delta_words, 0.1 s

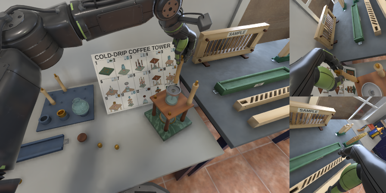R 531 212 409, 0 100 -1, 66 0 75, 96, tips 15 -12 123, 21 106 124, 4 106 125, -13 107 122, -28 104 102. L 131 277 420, 0 100 0, -74 0 -67, 12, tips 15 -33 124, 24 -60 125, 6 -60 125, -10 -43 55, -22 -42 51. Base. Camera 1302, 0 75 66, 100 0 0

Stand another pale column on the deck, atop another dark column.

R left 2 up 1t500500500 L left 1 down 7 tipaway 0 close 11t501482494i498510496m500509496r500500500l501501500 B500500500
